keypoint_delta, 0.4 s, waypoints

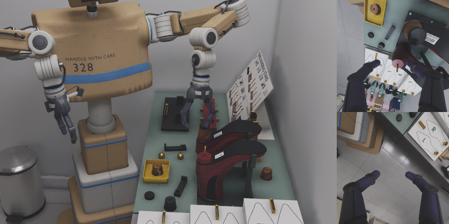R -312 765 1135, 15 99 -2, 57 -10 -82, 57, tips 0 -37 146, 0 36 147. L 105 819 1286, -7 97 -22, 95 13 27, 57, tips 0 37 146, 0 -36 147. Base. Camera 1106, 0 51 86, 100 -1 0

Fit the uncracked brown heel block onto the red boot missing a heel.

R501500500502499497497500504t500500500i500500500 L661489556503490451488495495t500501500i500499500 B500500500
